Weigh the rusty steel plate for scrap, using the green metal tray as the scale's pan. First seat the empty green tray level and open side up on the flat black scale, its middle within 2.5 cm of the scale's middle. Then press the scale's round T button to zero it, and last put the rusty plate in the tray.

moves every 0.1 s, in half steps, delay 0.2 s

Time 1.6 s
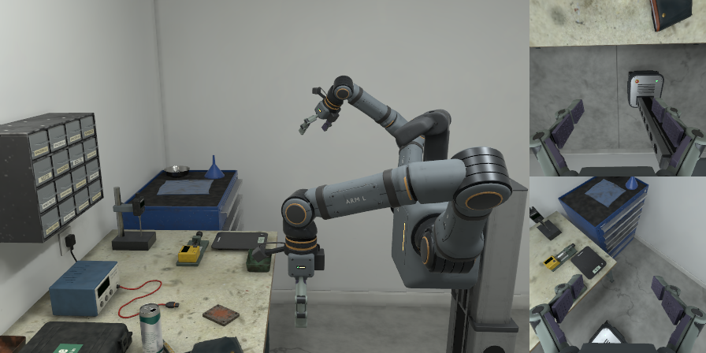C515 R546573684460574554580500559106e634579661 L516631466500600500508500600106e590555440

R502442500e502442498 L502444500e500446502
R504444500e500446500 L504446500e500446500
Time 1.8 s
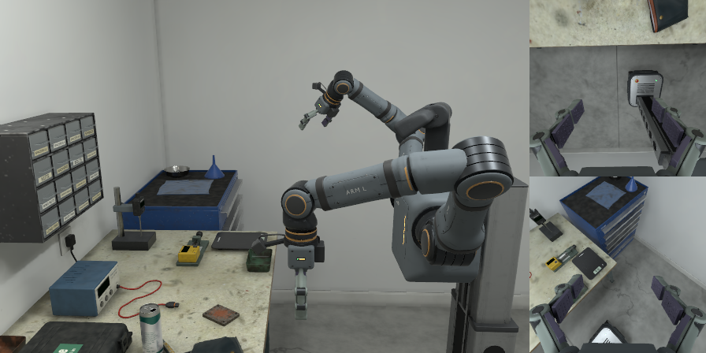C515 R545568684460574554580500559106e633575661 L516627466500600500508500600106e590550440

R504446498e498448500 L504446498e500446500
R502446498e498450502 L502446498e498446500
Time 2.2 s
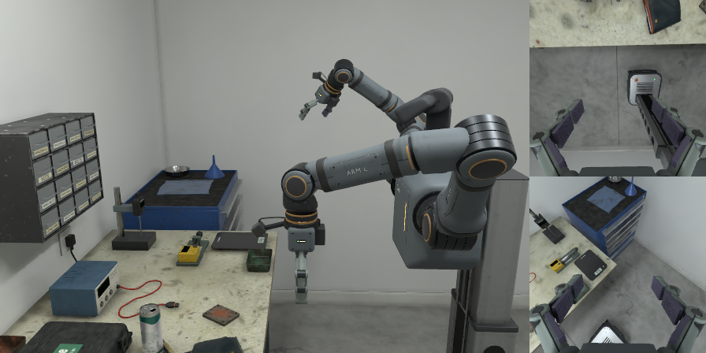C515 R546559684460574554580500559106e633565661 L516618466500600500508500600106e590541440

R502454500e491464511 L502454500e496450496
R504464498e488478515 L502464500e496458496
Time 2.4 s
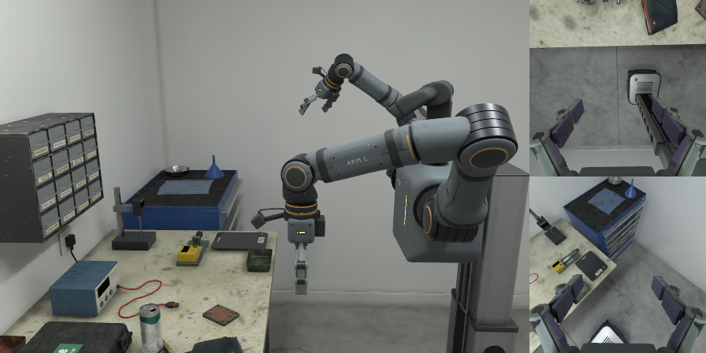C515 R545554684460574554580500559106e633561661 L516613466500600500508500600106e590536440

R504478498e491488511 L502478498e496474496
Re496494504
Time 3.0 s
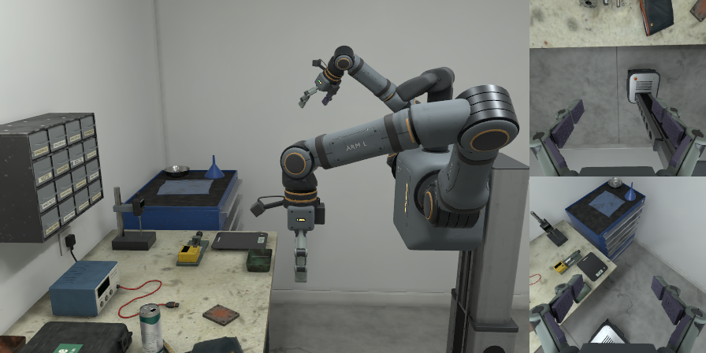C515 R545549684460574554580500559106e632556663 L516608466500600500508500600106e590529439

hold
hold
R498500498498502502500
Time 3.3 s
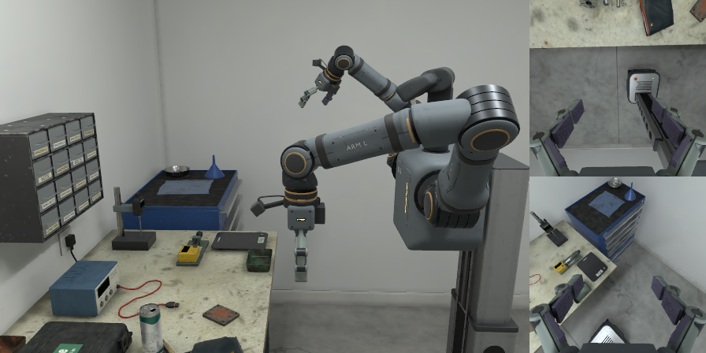C515 R545549684460574554580500559106e632556663 L516608466500600500508500600106e590529440

R492504497495506507500
R486508498491510511500
R477514496485512514500
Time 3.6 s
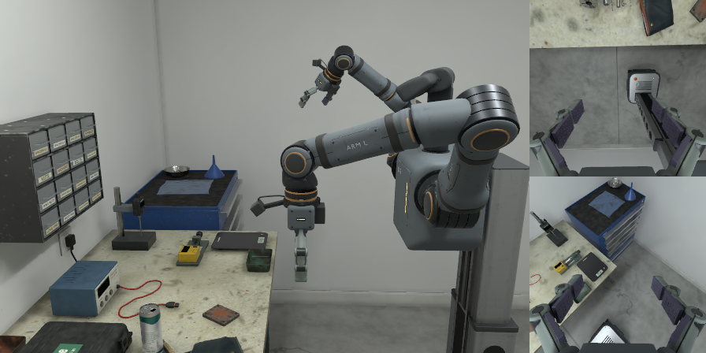C515 R545549684460574554581500559106e632556663 L516607466500600500508500600106e590529440

R471518495482516518500
R465522494478518521500
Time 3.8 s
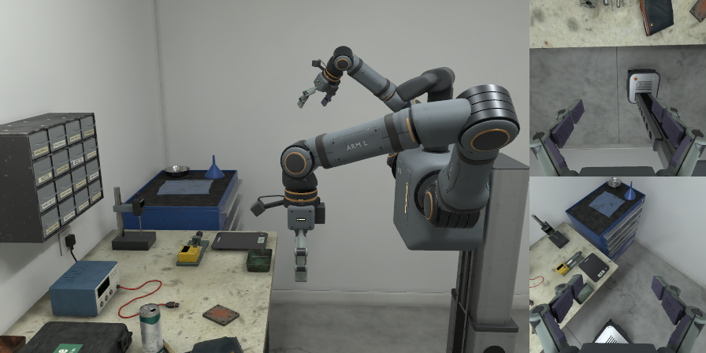C515 R544550684460574553582504557106e631556663 L516607466500600500508500600106e590529440

R461526492474522523500
R455532491471526525500
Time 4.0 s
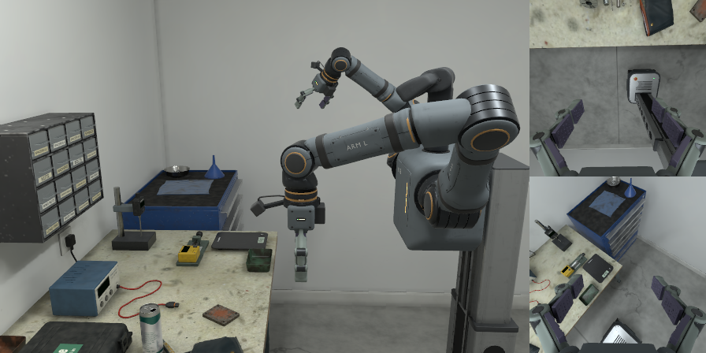C515 R541551684458575551584510553106e630556664 L516607466500600500508500600106e590529440

R449536490467532530500
R444542488461536533500
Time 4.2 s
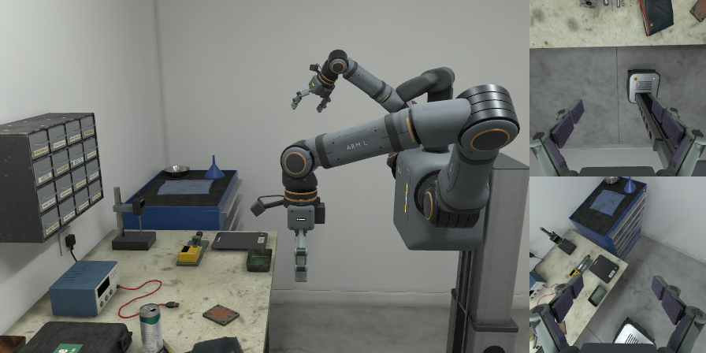C515 R538554683456576548586520547106e629557664 L516607466500600500508500600106e590529440

R442546486457538533500
R440552485451542534500
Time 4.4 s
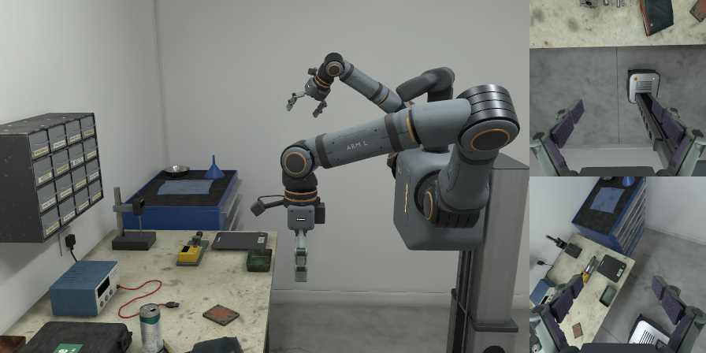C515 R534557682455577545588530537106e627558665 L516607466500600500508500600106e590529440

R438556483447546532500 L504498500
R435560481443550533500
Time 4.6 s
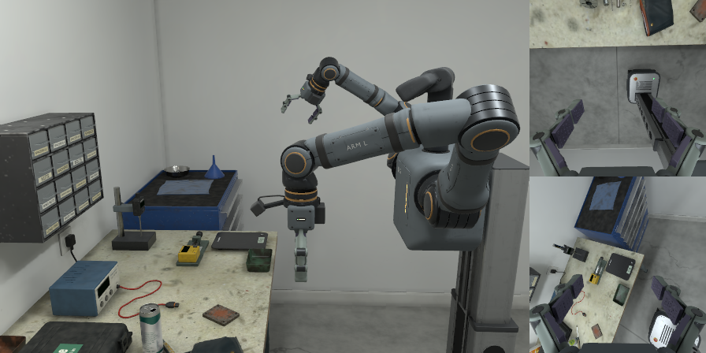C515 R528561681452577541588543522106e624559666 L516607466500600500508500600106e590529440

R435566479437554533500
R437570477433560534500
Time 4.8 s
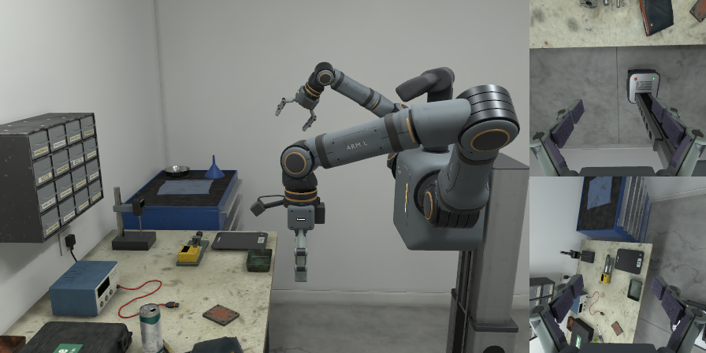C515 R523566680450579536585553503106e622561667 L516607466500600500508500600106e590529440

R437574477429564532500
R439580477425566529500
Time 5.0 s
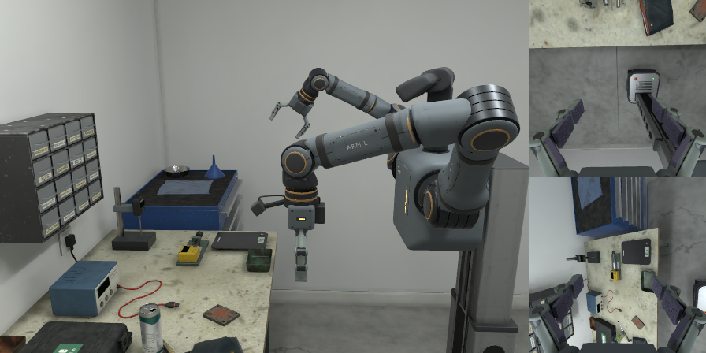C515 R517571679447580530578559481106e620562668 L516607466500600500508500600106e590529439

R443582474420570525500
R445586472418572521500
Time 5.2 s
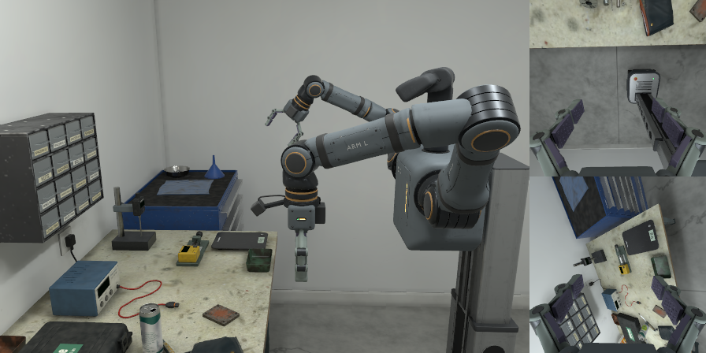C515 R511578677445580523566559455106e617566669 L516607466500600500508500600106e590529439

R449586472415576518500
R454588471413578516500
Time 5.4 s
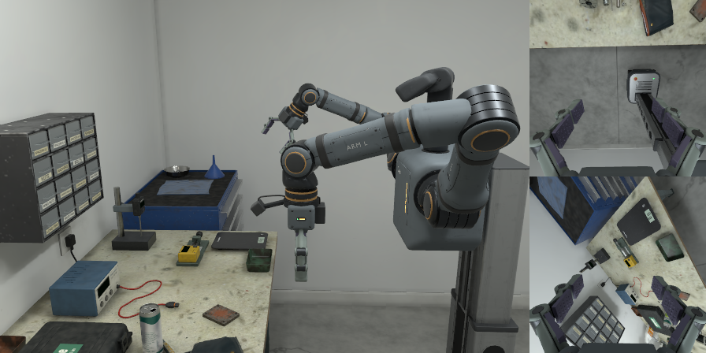C515 R506585675442580516550550430106e614570670 L516607466500600500508500600106e590529439

R458590470409580514500
R463592474409582510500e481568508
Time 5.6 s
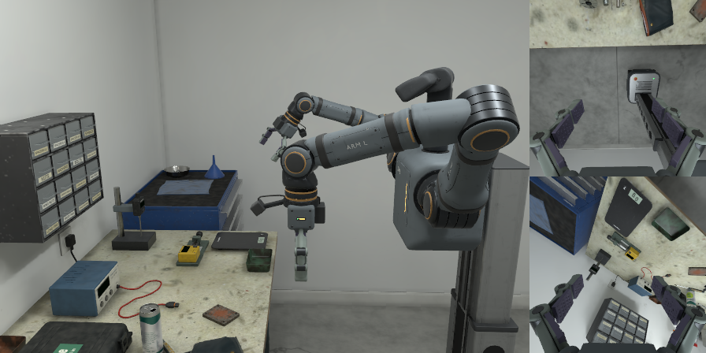C515 R501593673441580509530533411106e613570670 L516607466500600500508500600106e590529439

R467594476406584506500e484552504
R473594477408584502500e490540501
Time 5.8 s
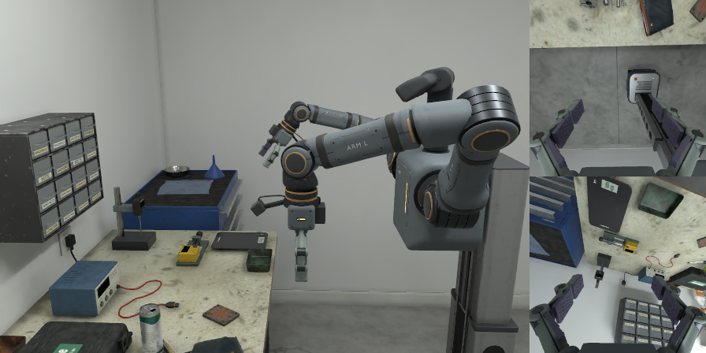C515 R497600670439579502507508401106e611575671 L516607466500600500508500600106e590529439

R479592476405584499500e492548499
R483588478407584496500e496546498
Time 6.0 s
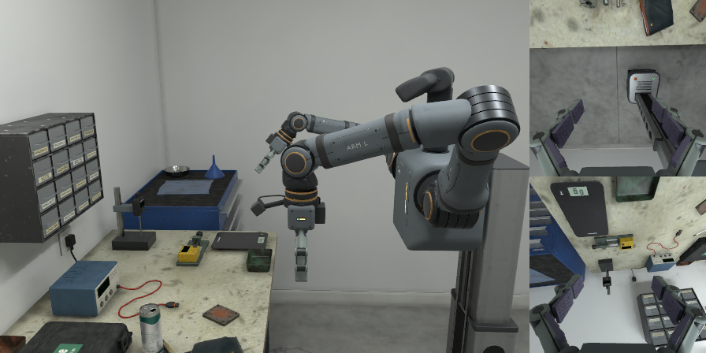C515 R493609668437578496483481403106e609580672 L516607466500600500508500600106e590529439

R488588481407582494500e498548496
R492588483411582492500
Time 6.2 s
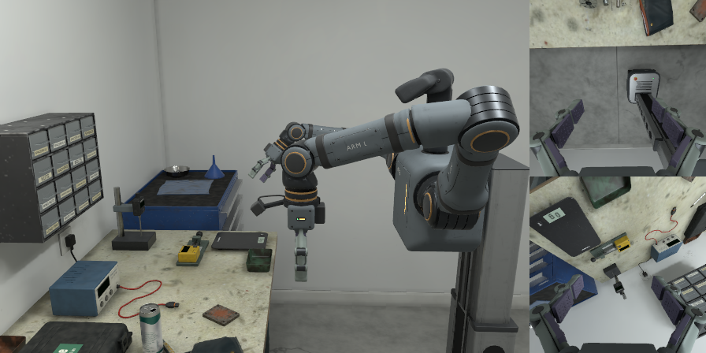C515 R491617666435576490460456420106e609584672 L516607466500600500508500600106e590529440

R498586486410580490500
R503584488414578487500
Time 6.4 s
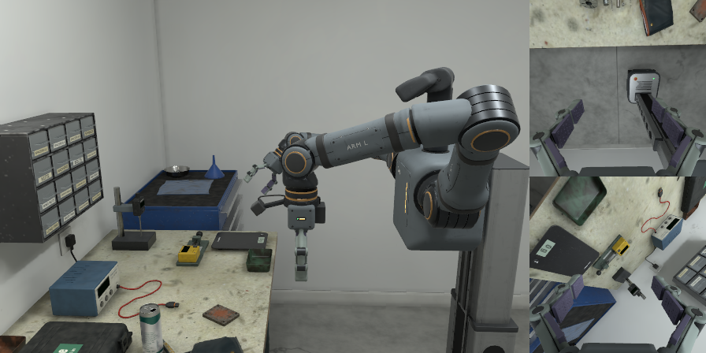C515 R489625665434573486443438447106e609588672 L516607466500600500508500600106e590529439

R507580489416574487500
R509576491418572487500
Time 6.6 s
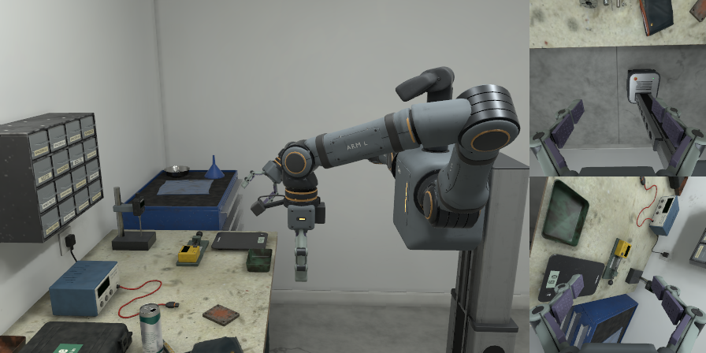C515 R488633663432571483432430480106e609592671 L516607466500600500508500600106e590529439

R511572493422568487500
R514568496426566488500
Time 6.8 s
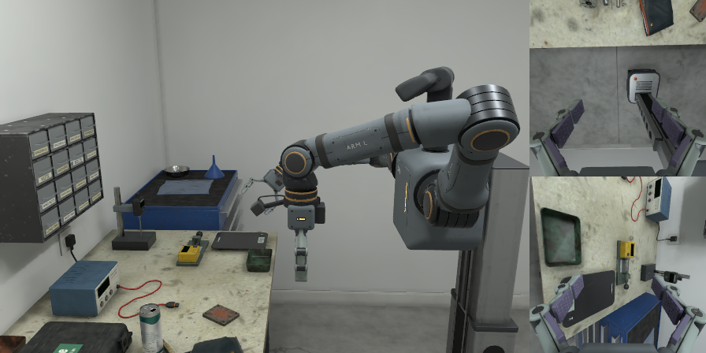C515 R488640662430569480428432513106e610596671 L516607466500600500508500600106e590529439

R518564496432562487500
R518560498436558487500
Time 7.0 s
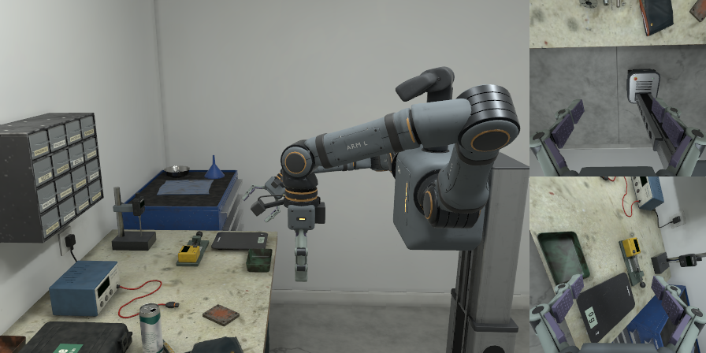C515 R489646662429567479432441544106e611599670 L516607466500600500508500600106e590529439

R520554498440552489500
R518548500447548490500
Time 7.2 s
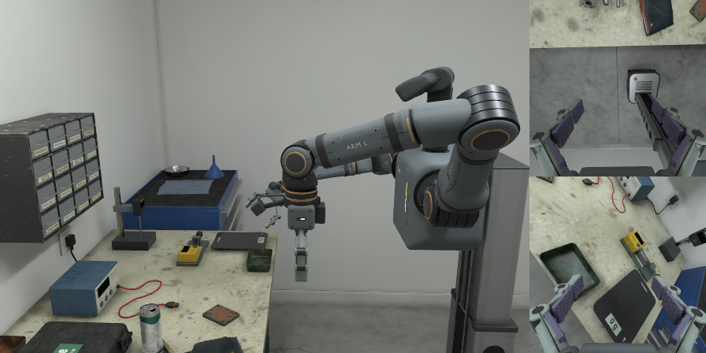C515 R490652662427565479440455567106e612602669 L516607466500600500508500600106e590529439

R518544502451544491500
R518538500457538493500
